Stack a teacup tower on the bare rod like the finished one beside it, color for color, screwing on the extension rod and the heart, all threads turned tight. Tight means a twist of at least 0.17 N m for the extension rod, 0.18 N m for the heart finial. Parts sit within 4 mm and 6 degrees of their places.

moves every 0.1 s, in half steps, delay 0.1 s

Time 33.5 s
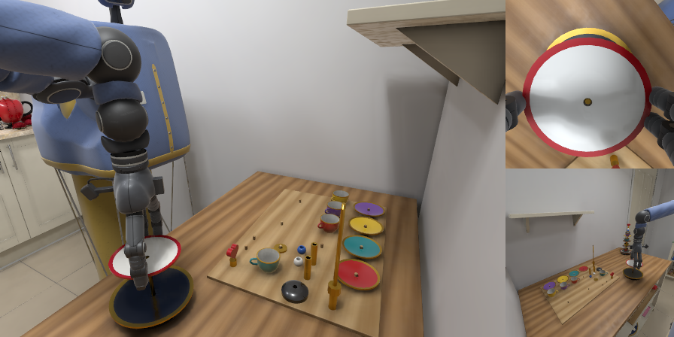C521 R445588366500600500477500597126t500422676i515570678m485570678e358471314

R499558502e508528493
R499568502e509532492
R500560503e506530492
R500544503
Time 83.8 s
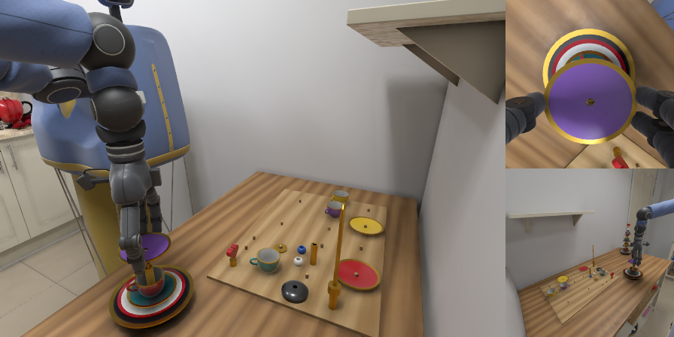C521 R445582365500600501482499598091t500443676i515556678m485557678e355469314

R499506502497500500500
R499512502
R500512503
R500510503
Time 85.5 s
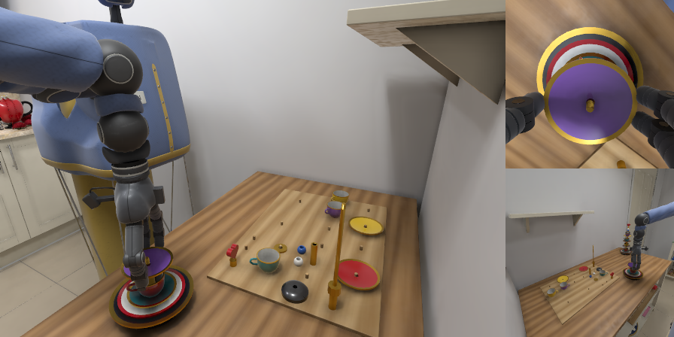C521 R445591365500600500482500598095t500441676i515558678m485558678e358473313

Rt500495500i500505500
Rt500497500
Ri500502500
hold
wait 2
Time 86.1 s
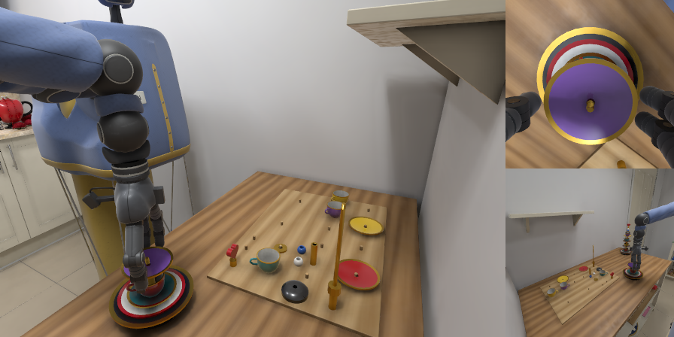C521 R445591365500600500482500598104t500436676i515562678m485562678e358473313

R500474503
R503450505e491474508
R524440524e523460510
R550444544t500505500i500495500m500495500
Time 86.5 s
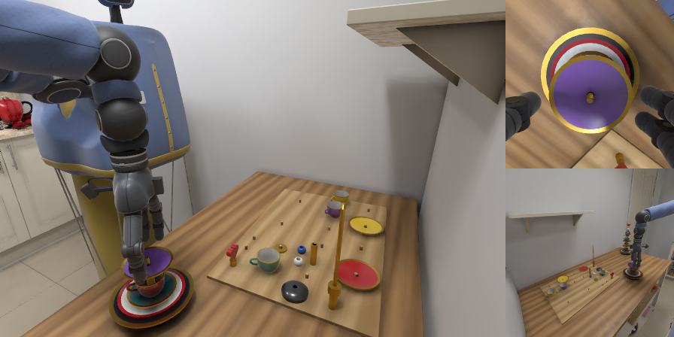C521 R447583367500600500482500598104t500436676i515562678m485562678e359467314

R571458558t500513500i500487500m500488500
R579474564i500487500m500488500e605460519
R581486566i500488500m500488500
R579490567t500504500i500495500m500495500
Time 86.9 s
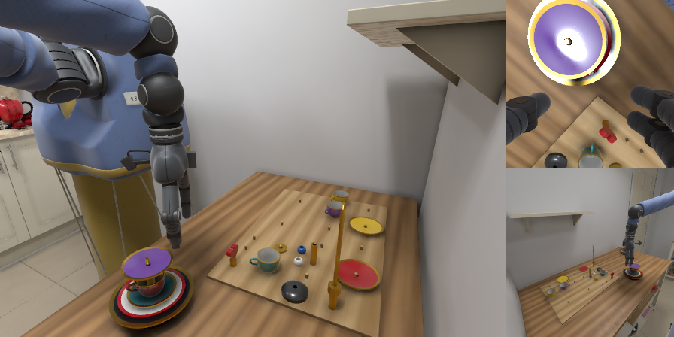C521 R464577380500600499482500598079t500448676i515550678m485550678e383458319

R578496569t500503500i500496500m500495500
R578502569t500504500m500498500e605486531
R580506567t500502500i500497500m500497500
R581508568t500502500i500499500m500499500
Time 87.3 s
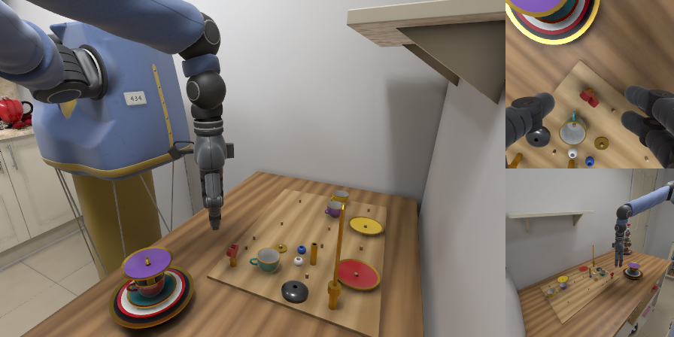C521 R481577394499600500482500598072t500452676i515546678m485546678e407454326

R580510567t500503500i500497500m500497500
R578512566t500501500i500500501m500500501e594504543
R578514566m500501500
R580516567i500501500m500501500
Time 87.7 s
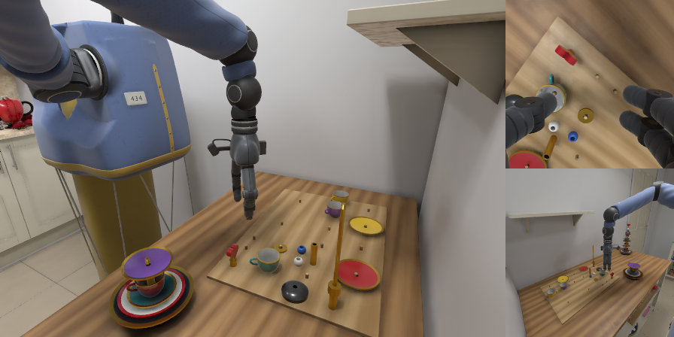C521 R499581408499600500482500598069t500453676i515545679m485545678e430455336

R581516566
R581518566e585516554
R579518564e581516556
R579518564e577520555
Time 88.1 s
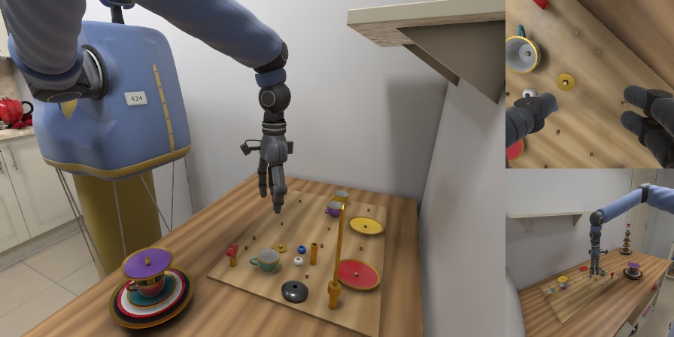C521 R517585422499600500482500598070t500453676i515545678m485545678e449458349

R579518564501502498500e574524558
R582518564e573524562
R582518564e571524565
R582516564
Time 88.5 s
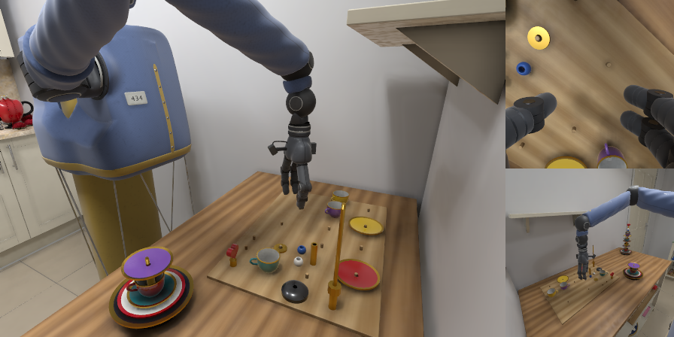C521 R534590436499600500483499599070t500453676i515545678m485545678e466462363

R579516564
R579514564
R581514566e560522580
R579514567
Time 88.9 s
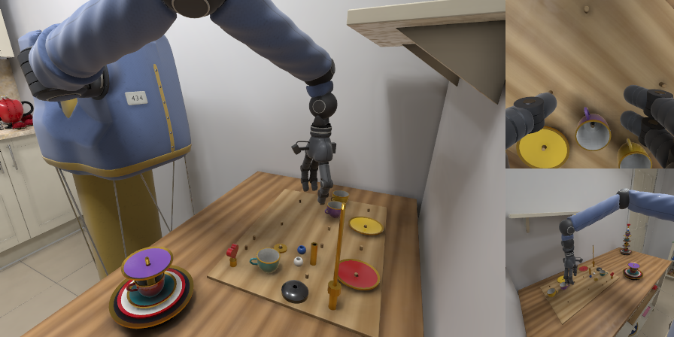C521 R552593449499600501483499599070t500453676i515545678m485545678e480467379

R577514568
R575512569
R571512568
R564512568e541522588
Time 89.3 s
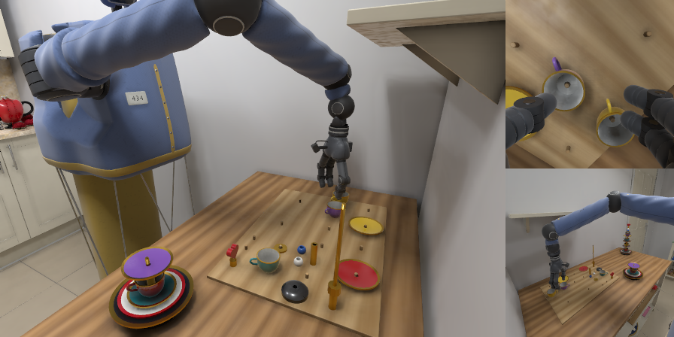C521 R569597464499600501483499599070t500453676i515545678m485545678e491473398

R548510555
R535504540
R515502519
R503498505
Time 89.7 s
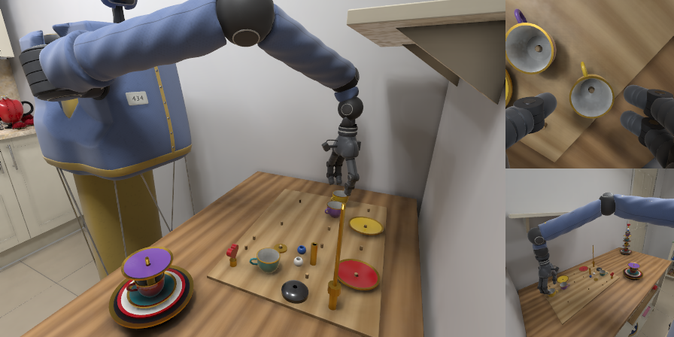C521 R577599473499600500483499599070t500453676i515545678m485545678e495475410

hold
hold
hold
hold
R497498500
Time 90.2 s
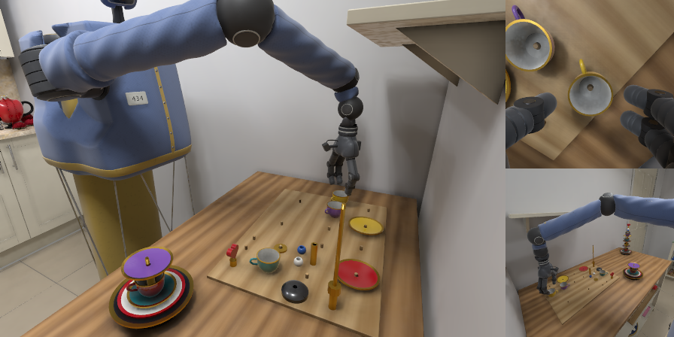C521 R577599473499600501483499599070t500453676i515545678m485545678e495475410

hold
hold
hold
R499518502
R499536502498500499500
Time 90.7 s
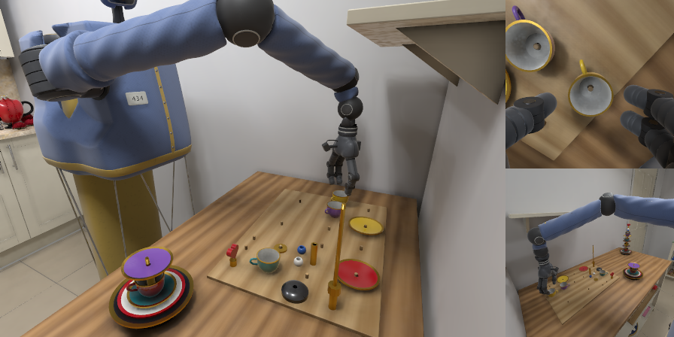C521 R577599473500600501483499599070t500453676i515545678m485545678e496476409

R499538502
R499528502
R497520500
R497512500
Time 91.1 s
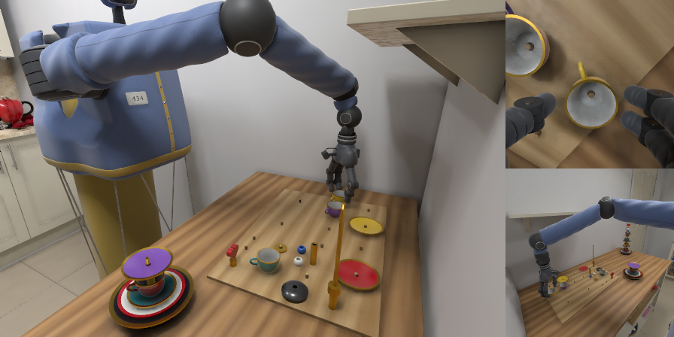C521 R577607473500600500483500599070t500453676i515545678m485545678e497481410

R499506502
hold
hold
Rt500504500i500496500m500496500
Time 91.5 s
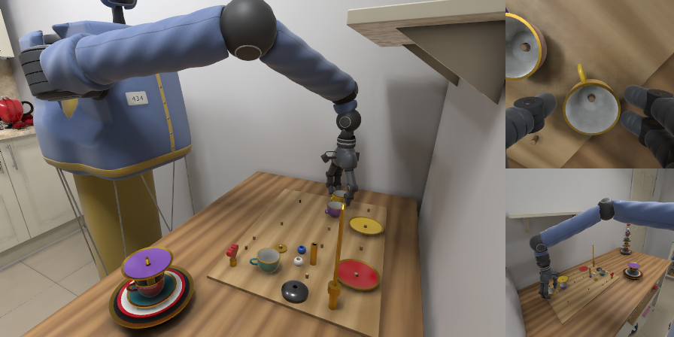C521 R577608473500600500483500599070t500453676i515545678m485545678e497481410

Rt500512500i500488500m500488500
Rt500512500i500488500m500488500
Rt500512500i500488500m500488500
Rt500502500i500498500m500498500
Rt500504499i500497499m500497499
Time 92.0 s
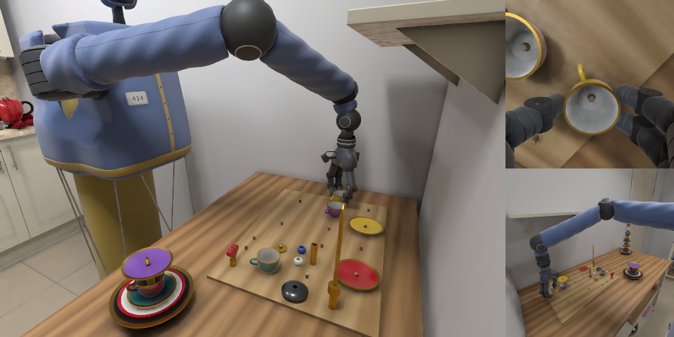C521 R577608473500600500483500599049t500463677i515535679m485535679e497481410

Rt500508498i500495498m500494498
hold
Rt500510498i500493499m500492499
hold
hold
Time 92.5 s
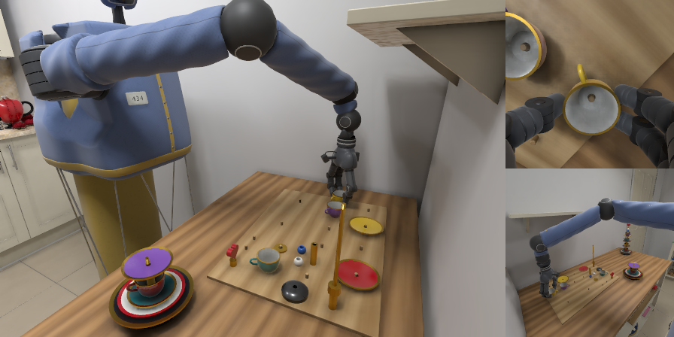C521 R577608473500600500483500599047t500465677i515534678m485535678e497481410

R497486500m500492498
R497476500
R499470502
R497468500
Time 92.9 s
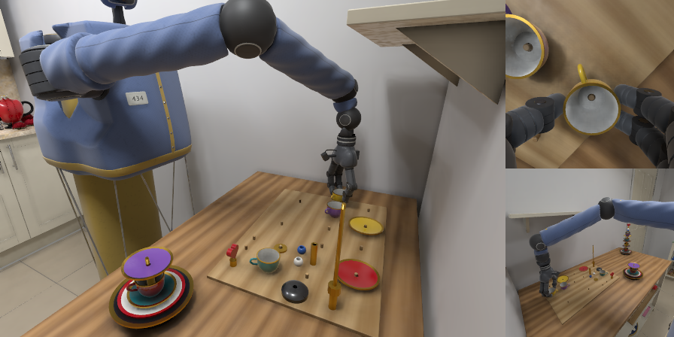C521 R577606473500600500483500599047t500465677i515534678m485534678e496479409

R492458494e494472495
R483448486
R458442470498500499500
R437444451
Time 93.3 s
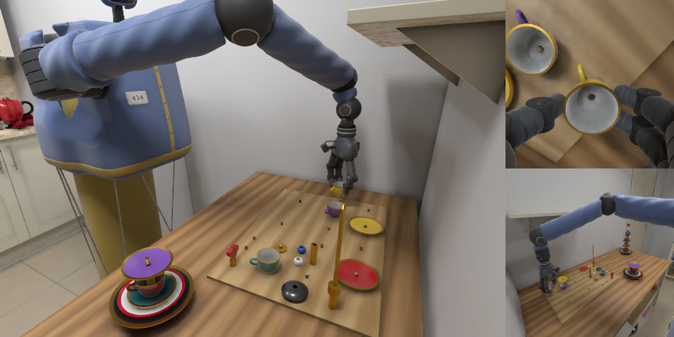C521 R574596470500600500483500599047t500465677i515534678m485534678e492471404

R424448441
R421458436e446464410
R416464435e445468414
R416468435e442476414
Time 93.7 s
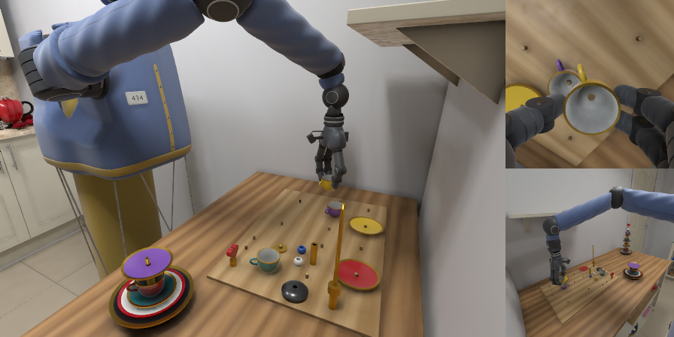C521 R558587457502600499483501599047t500465677i515534678m485534678e481462384

R416472435500500503500e440478418
R415476433e438480421
R415476433502500504500e435482424
R415480434
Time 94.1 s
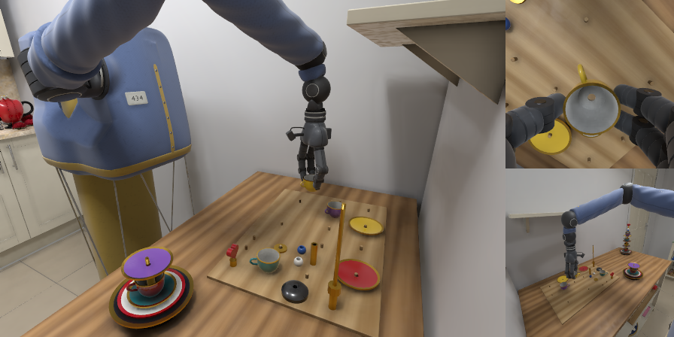C521 R540581442502600500483501599047t500465677i515534678m485534678e467457366

R415482434
R415484434
R415484434e421490433
R415486434e418488439
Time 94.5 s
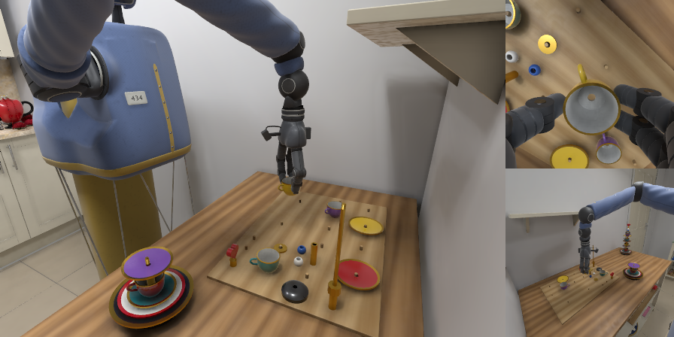C521 R522577427501600501483500599047t500465677i515534678m485534678e449454350

R415488434e416492439
R415488434e411500438
R415490434e407504440
R415492434e403502445
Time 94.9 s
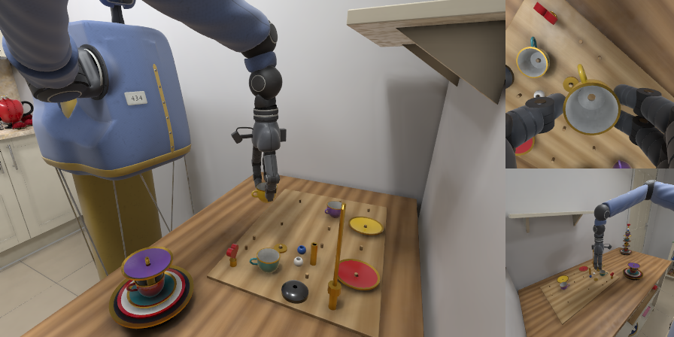C521 R503575412501600500483500599047t500465677i515534678m485534678e429453337

R415494434e401504448
R415496434e399510451
R415496434e393512455
R415498434
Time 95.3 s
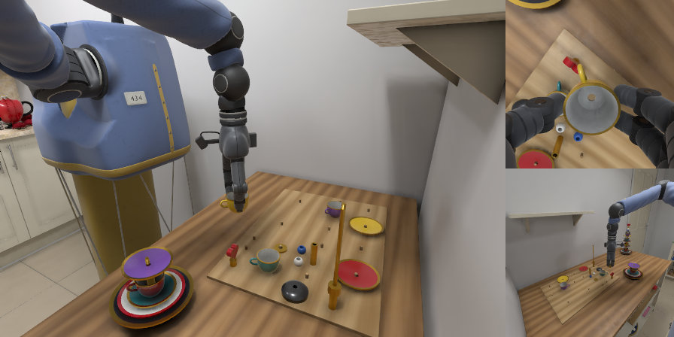C521 R485574397501600501483500598047t500465677i515534678m485534678e406454326

R415500434
R415500434e385524466
R415502434e383524472
R416504435e383534477
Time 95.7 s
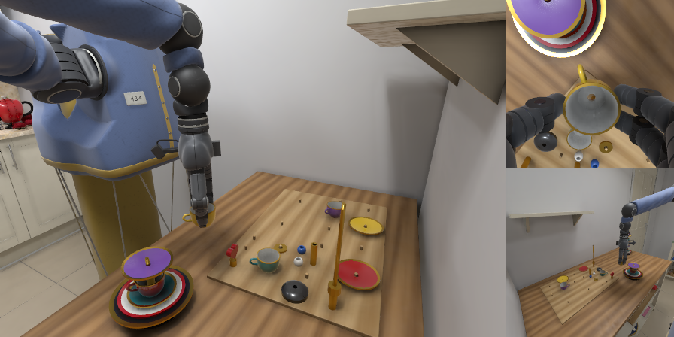C521 R466575382501600501483500599047t500465677i515534678m485534678e380459318

R420506437e382536482
R424506441
R439506455
R456504468
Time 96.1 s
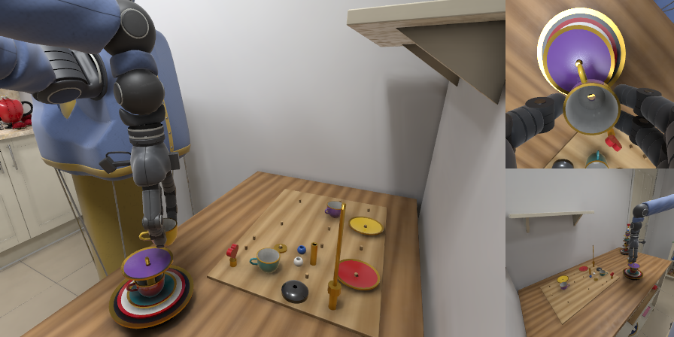C521 R449577368501600501483499599047t500465677i515534678m485534678e357467315

R480500484
hold
hold
hold
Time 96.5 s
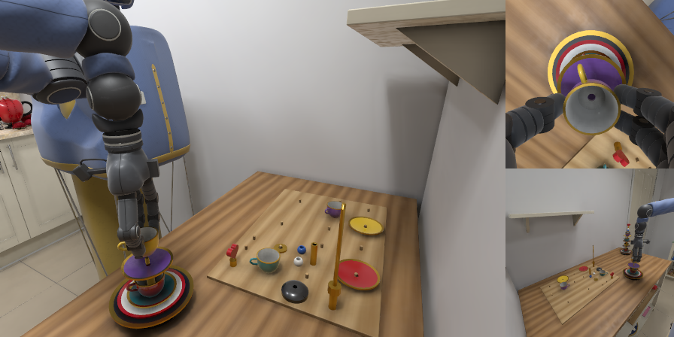C521 R445577365501600500483500599047t500465677i515534678m485534678e353468315

hold
hold
R498506503
R499514504
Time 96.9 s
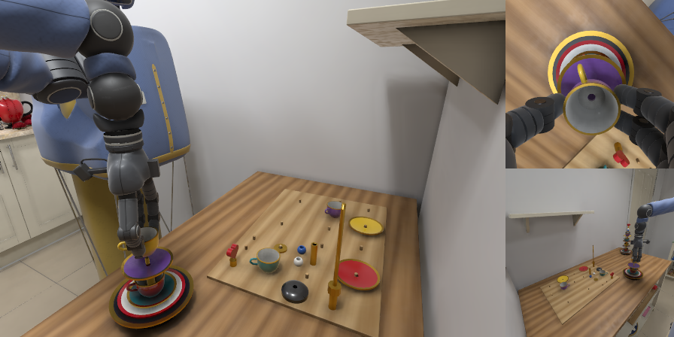C521 R445578365500600500483500599047t500465677i515534678m485534678e353469315

R499514504
R500512503
R499512502
R499516502
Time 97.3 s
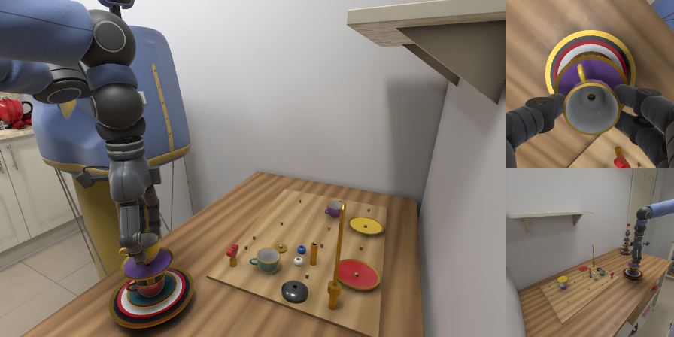C521 R445582365500600500483500599047t500465677i515534678m485534678e354470314

R499516504e498506499
R500514503
R500506503
R498502503t500507498i500495499m500495499
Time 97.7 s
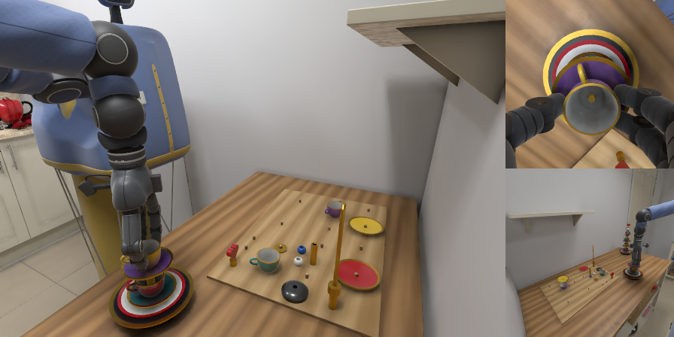C521 R445585365500600500483500599047t500465677i515534678m485534678e355471314

Rt500502500i500498500m500498500
Rt500499500i500501500m500501500
Rt500498500i500502500m500502500
Rt500497500i500504500m500503500
Rt500496500i500504500m500504500
Rt500495500i500506500m500505500
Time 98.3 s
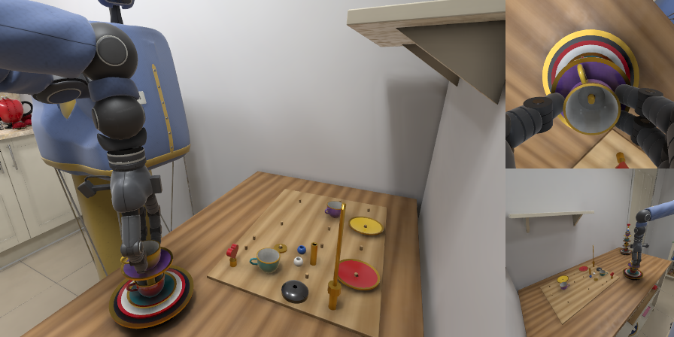C521 R445585365500600500483500599053t500462677i515537678m485537679e355471314

Ri500504500
hold
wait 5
R502496504
hold
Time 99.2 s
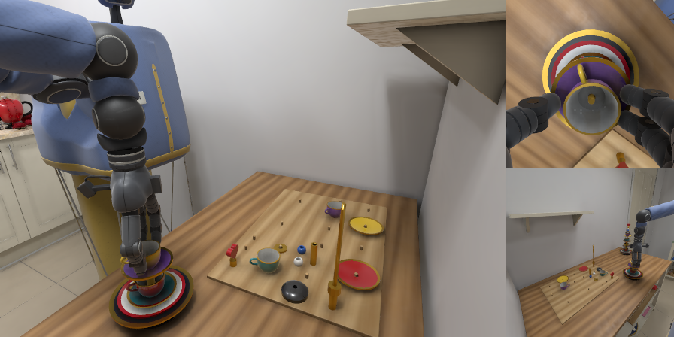C521 R445585365500600500483500599061t500457677i515541678m485541678e355471314

hold
hold
R498474503
R503448502500496500500
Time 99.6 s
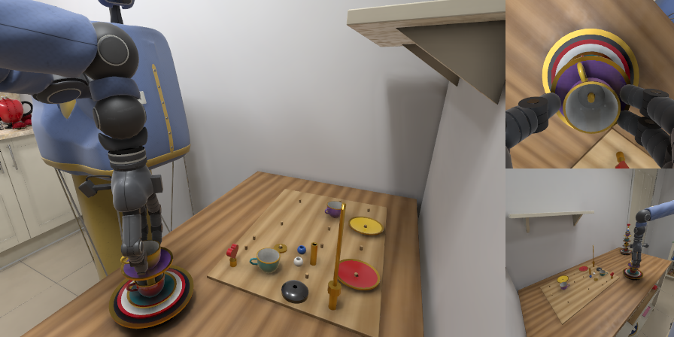C521 R445585365500600500483500599061t500457677i515541678m485541678e355470314

R525430497500486497500
R551430489502478494500t500504500i500495500m500495500e508472509
R576452484503472492500t500511500i500488500m500488500e523474506
R594478477502468491500t500503499i500497499m500497499
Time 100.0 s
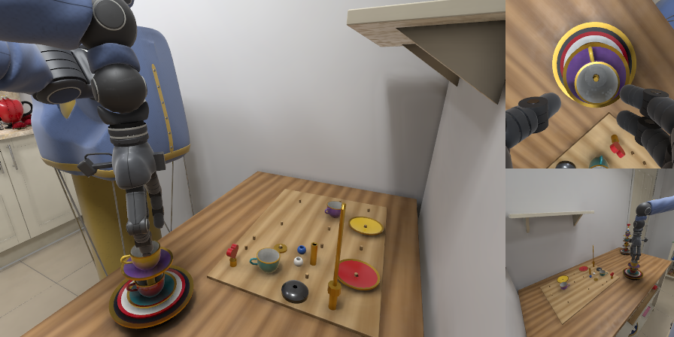C521 R453571363503600502471499596057t500459677i515539678m485539679e357464316

R600502476503464490500t500502500i500497500m500497500
R595514476504464488500t500501500i500499500m500499500
R588522478504464488500t500506499i500495499m500495499e542512498
R584524480506464489500t500503500i500497500m500497500e544510499
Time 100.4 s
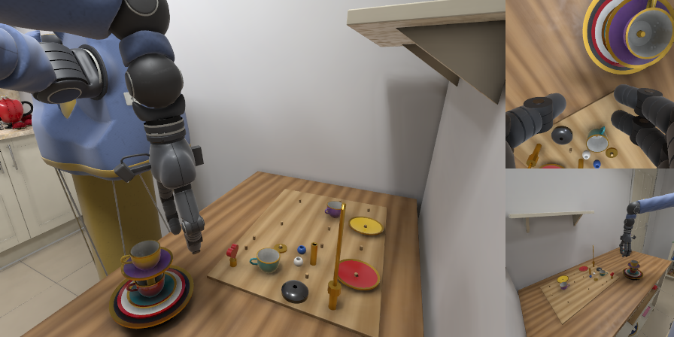C521 R474572358509599507447499585047t500464677i515534678m485534678e369464315

R583526481506464489500m500498500e547516499
R583530478506464489500t500504500i500497500m500496500e550522498
R583532478506464489500t500501500i500499500m500499500e551522499
R583534478507464491500t500504499i500497499m500497499e559522503
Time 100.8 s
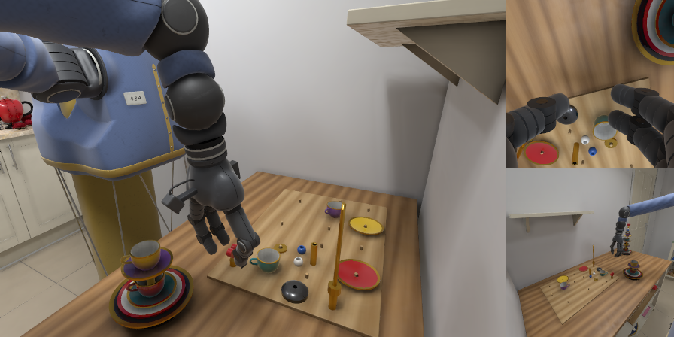C521 R492579353512598515426499567039t500468676i515530678m485530678e382467316

R583532478507464491500t500500501i500499500m500500501e566520506
R586532478508464493500m500500501e578520510
R591534477508466493500t500499501e593520517
R594532477508466493500
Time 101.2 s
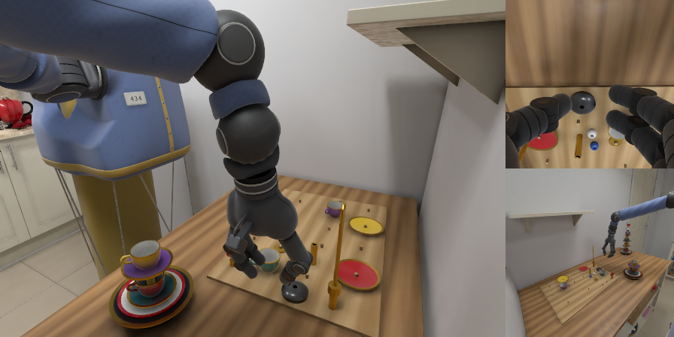C521 R511586348511596525410499544038t500469677i515529678m485530679e400470319

R595528475508468493500m500500499
R591522477507472495500
R574514484505480497500
R551508489502488497500
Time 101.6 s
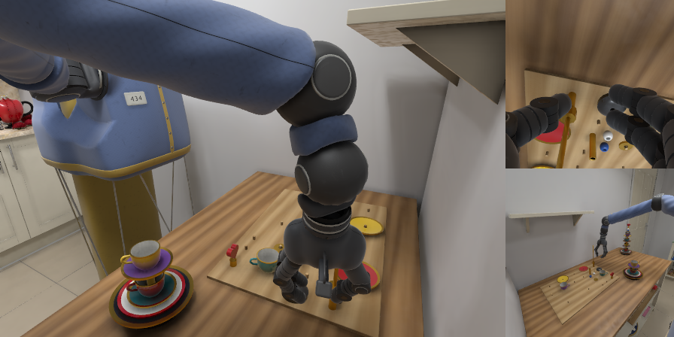C521 R531592343507594533403499523038t500469677i515529678m485529678e421473326

R525500494500494497500
hold
hold
hold
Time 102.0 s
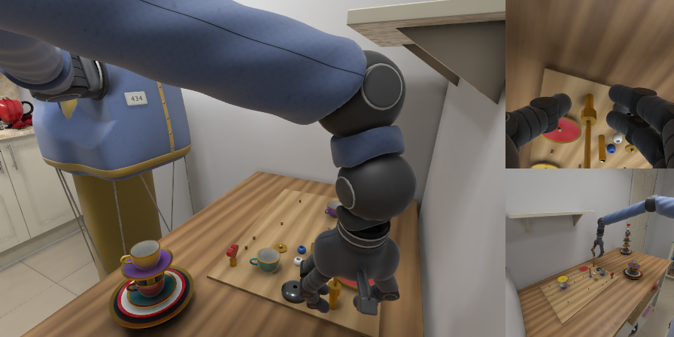C521 R536593341506594534402500519038t500469677i515529678m485530678e425474327

R506510522
R511522544
R511530557e521520506
R510530559
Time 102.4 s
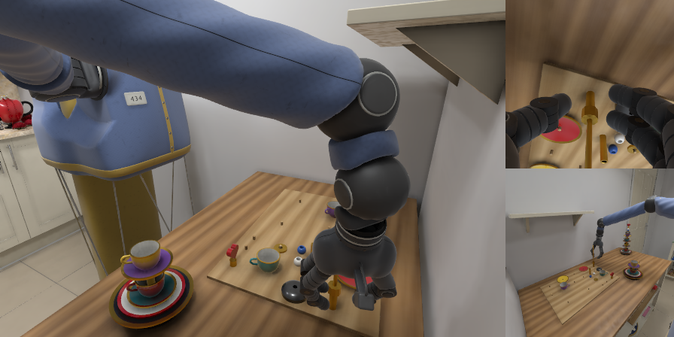C521 R538597347506594534402500519038t500469677i515529678m485530678e427476328

R508526552
R506520541
R505512529
R502506520
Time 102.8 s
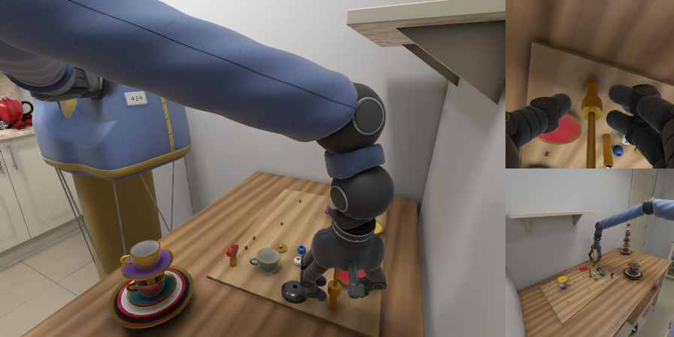C521 R540602357506594534402500519038t500469677i515529678m485530678e430479329

R501502511
hold
hold
R498496503t500505499i500496500m500497500
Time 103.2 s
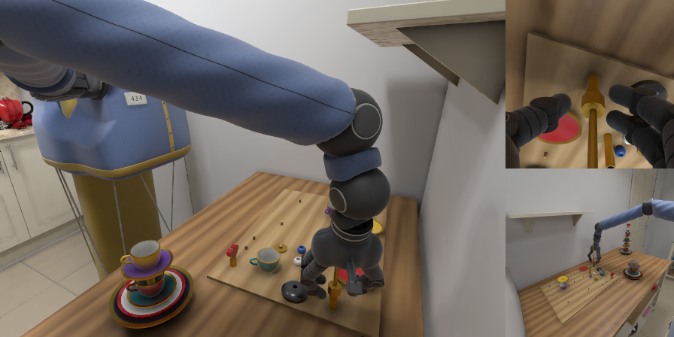C521 R540603358507594534402500519038t500469677i515529678m485530678e430480329

Rt500506499m500496500
Ri500496500m500496500
Rt500505500i500496500m500496500
Ri500496500m500496500
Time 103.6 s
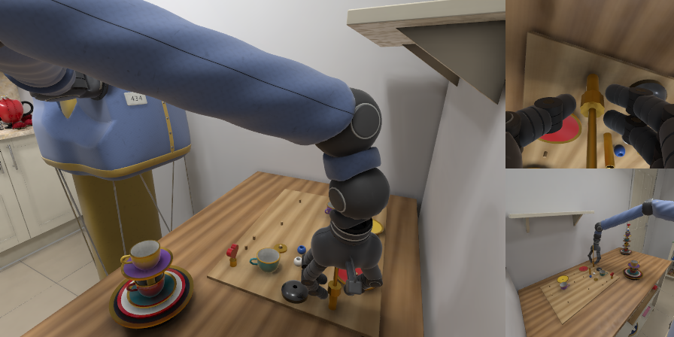C521 R540603358507594534402500519028t500475676i515525678m485525678e430480329

Rt500504500i500496500m500496500
Rt500504500i500496500m500496500
Rt500504500i500496500m500496500
Rt500504500i500496500m500496500
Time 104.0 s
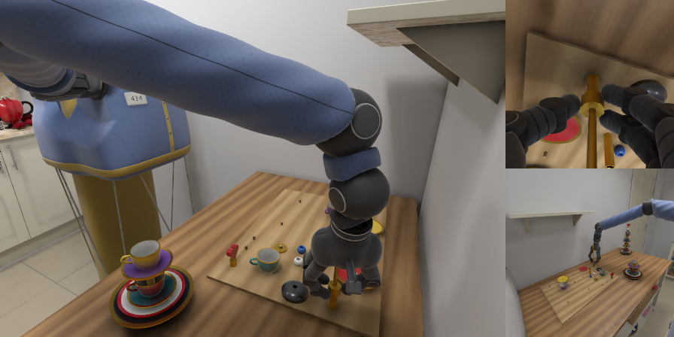C521 R540603358507594534402500519019t500480676i515520678m485521678e430480329

Rt500499500i500501500m500496500
Rt500503499i500498499m500498499
Rt500510496i500492497m500494497
Rt500515494i500489496m500491496
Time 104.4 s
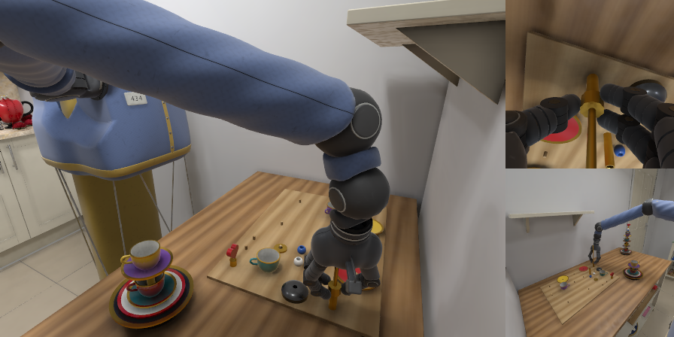C521 R540603358507594534402500519016t500481676i515519678m485519678e430480329

Rt500513495m500491497
Ri500491497
hold
hold
R500486503
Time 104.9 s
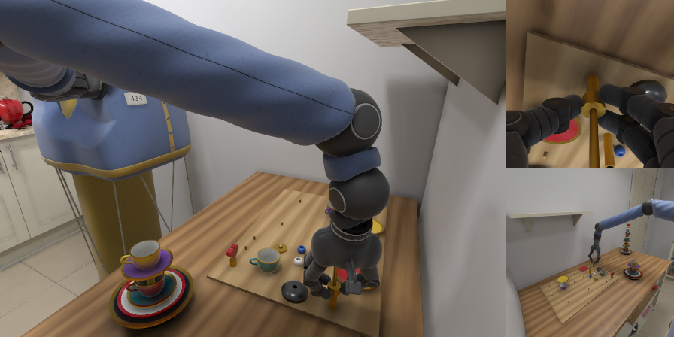C521 R540603358507594534402500519014t500482676i515518677m485519677e430480329

R500476503
R500470503
R498468503
R493462502498496499500t500513494i500489496m500489496
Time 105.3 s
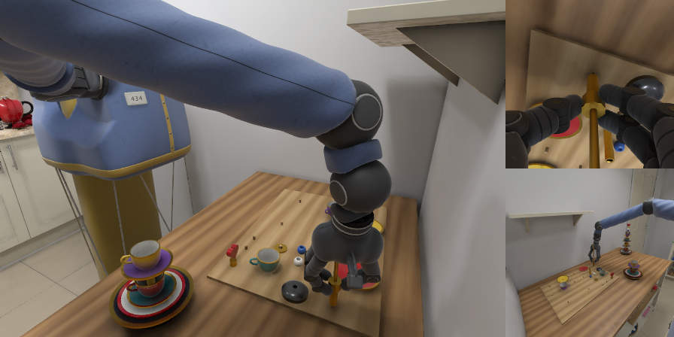C521 R540599359507594534402500519014t500482676i515518677m485519677e429477329

R486456502498490499500t500515494i500488496m500488496
R469454504498482496500t500517493i500487495m500486495
R449454506498474496500
R435460508498466499500e473456499
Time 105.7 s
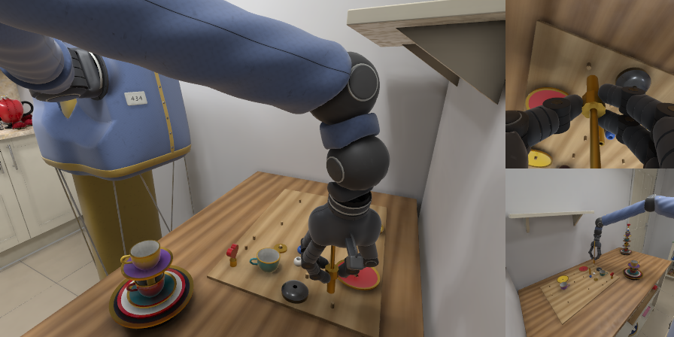C521 R535591359506594533400503509013t500483676i515518677m485519677e423470327

R433462508499464502500
R434466509499462502500
R437468509499462502500e483478499
R437472509499462502500e485490496
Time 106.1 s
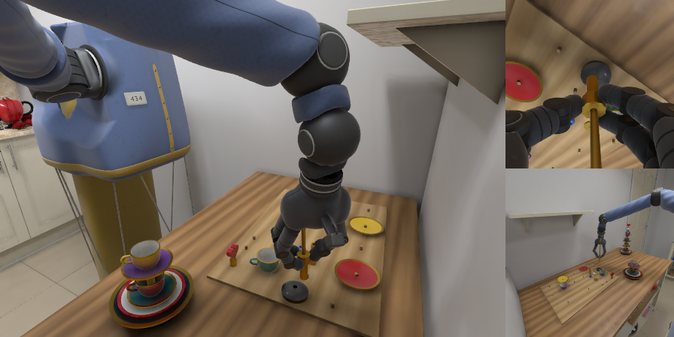C521 R521584360498595532402504482013t500483676i515518677m485519677e417461327

R438474508500462503500e489482501
R441474507500462503500e494472508
R443472508499462504500
R441474510499462504500
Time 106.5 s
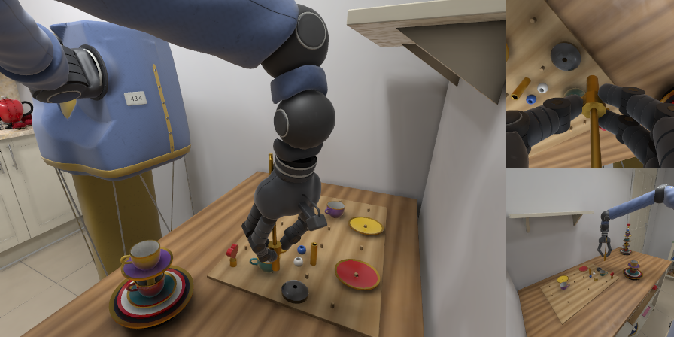C521 R508578361488595530410503456013t500483676i515518677m485519677e413455328

R444476510500462503500
R443478508500462503500
R443476508499462504500
R443476508499462504500
